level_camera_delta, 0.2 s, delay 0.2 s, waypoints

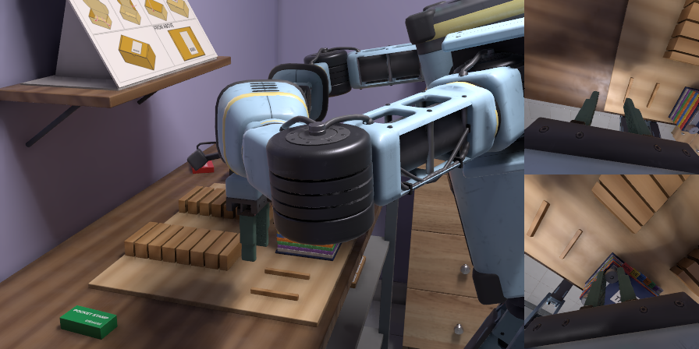R 45 423 1059, 0 100 0, -58 0 81, 21. L -12 386 846, 0 100 0, 33 0 95, 45. Base. Camera 1357, 0 31 95, 100 0 0

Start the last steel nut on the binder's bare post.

R502500500499602500490 L501500500500500500500 B500500500
